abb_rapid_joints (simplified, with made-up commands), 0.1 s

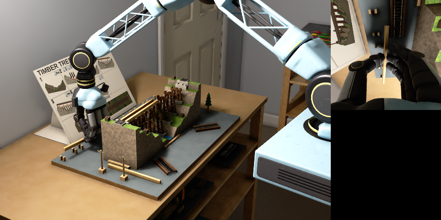R joints 7 58 33 79 -34 53 -146, 835 171 73, -1 0 -100, -100 -1 1, 3, tips 0 -15 176, 30 12 178, 0 12 178, -30 11 178. Torso joints 581. Base. Camera -278 1166 834, 56 -72 -42, -79 -61 -1
MoveAbsJ [7.2,57.7,32.9,79.3,-34.4,53.5,-146.1], v10, fine, tool0;
g_MoveTo 3.4;
Set_thumb [0.0,-15.1,175.9];
Set_index [30.3,11.8,177.9];
Set_middle [0.0,11.6,178.1];
Set_ring [-30.3,11.3,178.4];
Set_torso [581.3];
Set_base [0.0,0.0,0.0];

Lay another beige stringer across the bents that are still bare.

MoveAbsJ [6.9,56.0,32.1,78.3,-31.0,56.1,-139.3], v200, fine, tool0;
g_MoveTo 0.0;
Set_thumb [0.0,-7.4,172.9];
Set_index [30.3,8.0,176.7];
Set_middle [0.0,8.3,177.1];
Set_ring [-30.3,6.4,176.6];
